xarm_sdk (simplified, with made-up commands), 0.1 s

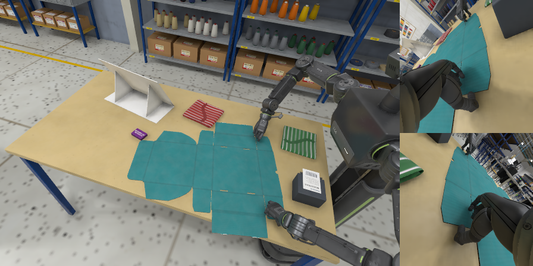R 360 -240 0, 3 9 -100, 40 91 9, 26, tips 16 14 89, 13 68 92, 5 37 63, -8 34 56, -18 33 50. L 372 221 0, 3 -8 -100, -35 93 -9, 25, tips 16 -14 89, 13 -67 92, 5 -36 63, -8 -34 56, -18 -33 50. Base. Camera 732 633 906, -2 -70 -72, -100 -4 7
right.set_servo_cartesian([360.2, -239.5, 0.0, 174.7, -0.1, 156.4])
right.set_gripper_position(270)
right.move_thumb(16.2, 14.2, 89.4)
right.move_index(12.8, 67.9, 91.9)
right.move_middle(5.1, 36.9, 62.5)
right.move_ring(-8.2, 33.5, 55.7)
right.move_little(-18.1, 32.5, 50.2)
left.set_servo_cartesian([372.5, 220.7, -0.3, -175.0, -0.3, -159.4])
left.set_gripper_position(263)
left.move_thumb(16.3, -14.1, 89.4)
left.move_index(12.9, -67.1, 91.8)
left.move_middle(5.3, -36.2, 62.7)
left.move_ring(-8.1, -33.8, 55.6)
left.move_little(-18.2, -32.8, 49.9)
base.move(0.0, 0.0, 0.0)

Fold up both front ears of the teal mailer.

right.set_servo_cartesian([360.9, -230.6, 0.6, 174.7, 0.0, 156.3])
right.set_gripper_position(284)
right.move_thumb(13.3, 10.4, 86.9)
right.move_index(12.5, 67.9, 91.8)
right.move_middle(5.2, 36.9, 62.6)
right.move_ring(-8.2, 33.5, 55.8)
right.move_little(-17.9, 32.5, 50.3)
left.set_servo_cartesian([372.7, 211.3, 0.1, -175.0, -0.2, -159.3])
left.set_gripper_position(279)
left.move_thumb(13.9, -10.2, 87.0)
left.move_index(13.3, -67.8, 91.7)
left.move_middle(5.3, -36.2, 62.8)
left.move_ring(-8.2, -33.8, 55.7)
left.move_little(-17.8, -32.7, 50.7)
base.move(0.1, 0.0, 0.0)
